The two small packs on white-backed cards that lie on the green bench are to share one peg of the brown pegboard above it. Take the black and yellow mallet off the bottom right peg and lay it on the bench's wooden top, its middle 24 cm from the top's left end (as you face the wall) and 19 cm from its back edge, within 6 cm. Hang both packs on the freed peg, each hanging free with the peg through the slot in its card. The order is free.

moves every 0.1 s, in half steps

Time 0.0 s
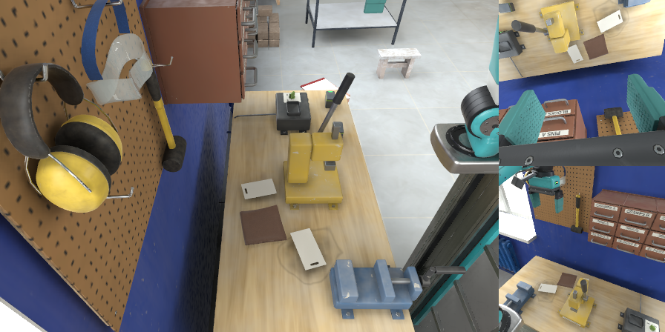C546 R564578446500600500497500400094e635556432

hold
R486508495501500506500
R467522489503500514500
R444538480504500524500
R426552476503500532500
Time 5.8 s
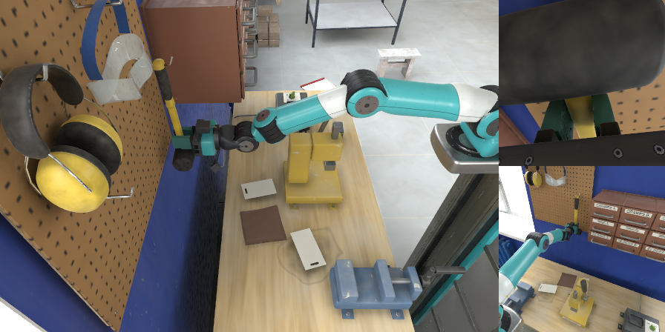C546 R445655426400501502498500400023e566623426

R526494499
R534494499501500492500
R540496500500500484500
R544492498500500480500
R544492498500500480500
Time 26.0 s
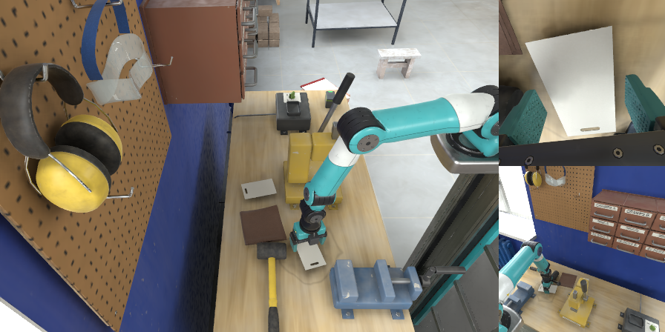C546 R542766408500600500597500526090e565642412

R500512500
R500510500
R500510500
R500512500
R500512500
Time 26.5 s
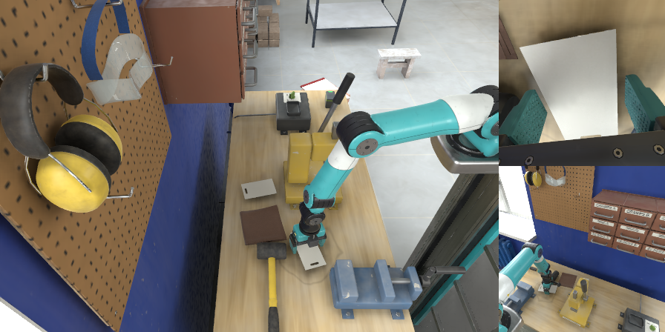C546 R542770408500600500597500526090e565645412

R500510500
hold
hold
R500500500500502500497
hold
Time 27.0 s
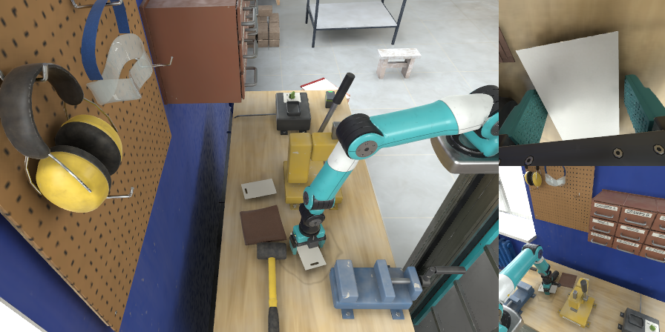C546 R542771408500600500597500526087e565646412

R500500500500500500497
hold
R500500500500500500497
hold
R500500500500500500497
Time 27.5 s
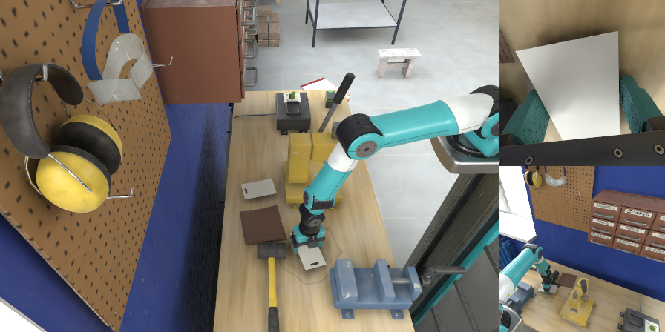C546 R542771408500600500597500525081e565647412

hold
R500500500500500500497
hold
R500500500500500500497
hold
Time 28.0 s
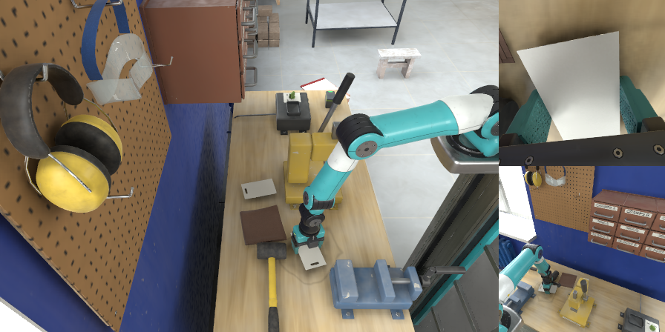C546 R542771408500600500597500525074e565647412

R500500500500500500497
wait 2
R500474498500500500497
R498446500
R494420501498504502500
R490404503496510504500
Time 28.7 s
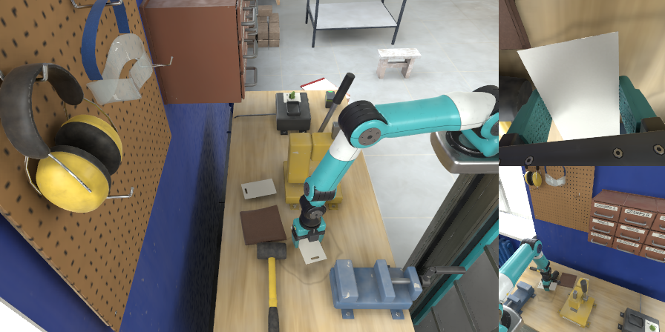C546 R541758408499600499597501523073e565637413

R481394504493518505500
R473396505489524507500
R467400507487528509500
R463402508485530511500
R461406508485532511500
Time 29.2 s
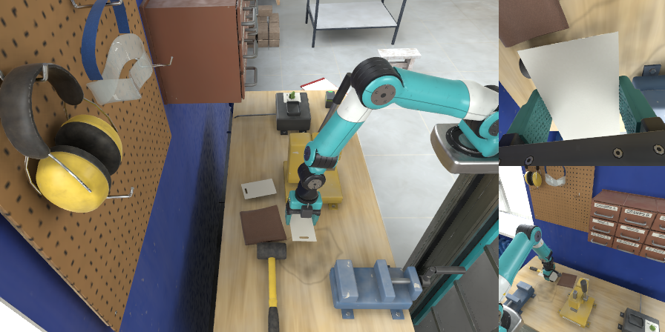C546 R534734409490599491599510502073e570612419

R463406508485532511500
R463406508487532511500
R461404510485534511500
R461406508485532511500
R461406510485532511500
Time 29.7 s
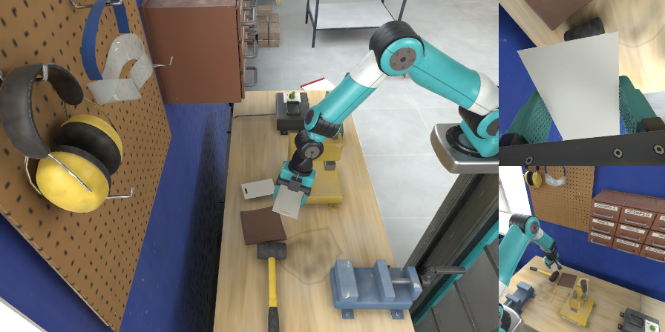C546 R523705412475595482593519467073e578595425

R463406510487532511500
R461404510487532511500
R461402510485532511500
R461404510485532511500
R461404510485534513500
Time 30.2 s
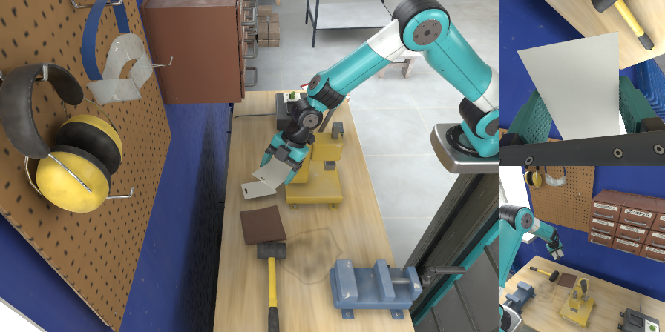C546 R514682415461590480578521441073e588582429

R461404510485534513500
R461404512487532511500
R461402512487532511500
R463404510485532513500
R463404512485532513500
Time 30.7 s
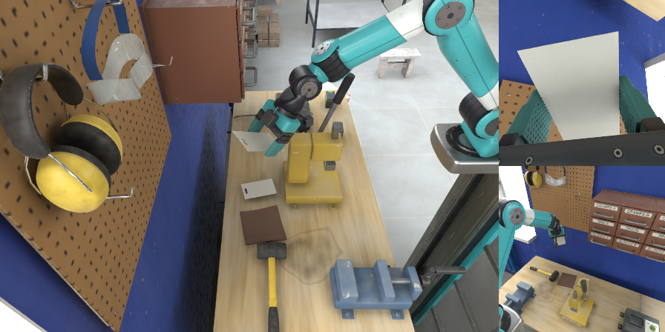C546 R503654418444581483551518416073e597574429

R463406512487532511500
R461404512487532511500
R463404512487532511500
R461402512485534513500
R461404512485534513500
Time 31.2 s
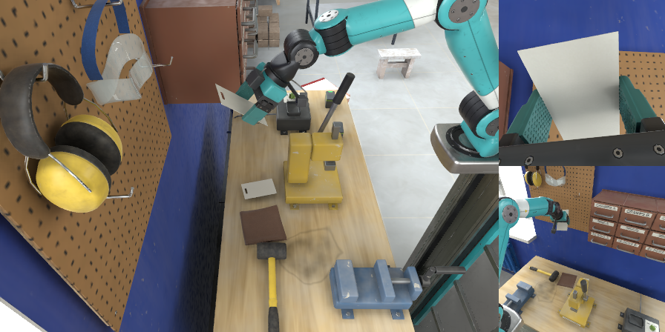C546 R492628422432573492522509403073e601571428

R459408512487532511500
R447414511489528511500
R437432510491522509500
R425454508493518507500
R423472504495512506500
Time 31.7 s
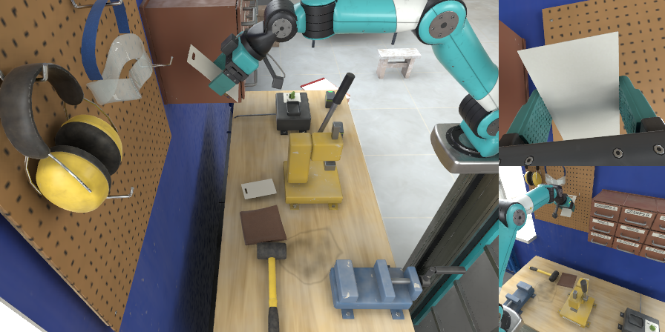C546 R478610425426568501500501400073e593577426

R432490501
R450498501
R472498501500500502500
hold
hold
